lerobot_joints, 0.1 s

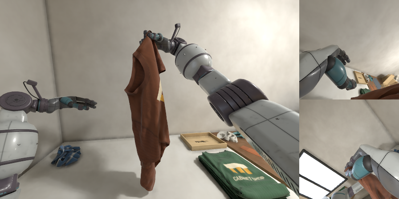R joints 138 16 -42 37 146 -106 35, 716 -68 771, -89 41 -18, 42 91 0, 0, tips 21 46 153, 31 61 155, 5 59 153. L joints 88 19 10 91 71 -90 52, 840 235 453, 0 -97 -26, -100 0 0, 75, tips 21 -10 153, 30 -105 154, 6 -105 154. Torso joints 354. Base. Head -8 8. Camera 251 -13 565, 98 -14 -14, -14 -99 0
{"right_j1.pos": 138.4, "right_j2.pos": 15.6, "right_j3.pos": -41.7, "right_j4.pos": 36.9, "right_j5.pos": 145.8, "right_j6.pos": -106.1, "right_j7.pos": 35.2, "right_grip.pos": 0, "right_thumb_x.pos": 20.6, "right_thumb_y.pos": 46.4, "right_thumb_z.pos": 153.1, "right_index_x.pos": 31.2, "right_index_y.pos": 61.4, "right_index_z.pos": 154.6, "right_middle_x.pos": 4.8, "right_middle_y.pos": 58.8, "right_middle_z.pos": 153.4, "left_j1.pos": 88.1, "left_j2.pos": 18.7, "left_j3.pos": 10.4, "left_j4.pos": 91.2, "left_j5.pos": 70.7, "left_j6.pos": -90.3, "left_j7.pos": 51.6, "left_grip.pos": 63, "left_thumb_x.pos": 21.4, "left_thumb_y.pos": -10.1, "left_thumb_z.pos": 153.3, "left_index_x.pos": 29.8, "left_index_y.pos": -105.4, "left_index_z.pos": 154.5, "left_middle_x.pos": 6.0, "left_middle_y.pos": -105.4, "left_middle_z.pos": 154.2, "t1.pos": 354.5, "forward.pos": 0.0, "left.pos": 0.0, "turn_left.pos": 0.0, "pan.pos": -7.9, "tilt.pos": 7.9}

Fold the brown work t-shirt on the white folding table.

{"right_j1.pos": 138.5, "right_j2.pos": 15.5, "right_j3.pos": -41.8, "right_j4.pos": 36.9, "right_j5.pos": 145.8, "right_j6.pos": -106.1, "right_j7.pos": 35.2, "right_grip.pos": 0, "right_thumb_x.pos": 26.1, "right_thumb_y.pos": 82.3, "right_thumb_z.pos": 136.9, "right_index_x.pos": 27.6, "right_index_y.pos": 37.1, "right_index_z.pos": 143.0, "right_middle_x.pos": 6.9, "right_middle_y.pos": 49.2, "right_middle_z.pos": 147.8, "left_j1.pos": 87.8, "left_j2.pos": 20.5, "left_j3.pos": 8.6, "left_j4.pos": 91.2, "left_j5.pos": 72.5, "left_j6.pos": -88.5, "left_j7.pos": 52.2, "left_grip.pos": 63, "left_thumb_x.pos": 21.4, "left_thumb_y.pos": -10.1, "left_thumb_z.pos": 153.3, "left_index_x.pos": 29.4, "left_index_y.pos": -104.5, "left_index_z.pos": 154.4, "left_middle_x.pos": 6.0, "left_middle_y.pos": -105.4, "left_middle_z.pos": 154.1, "t1.pos": 354.4, "forward.pos": 0.0, "left.pos": -0.2, "turn_left.pos": 0.0, "pan.pos": -7.9, "tilt.pos": 7.9}
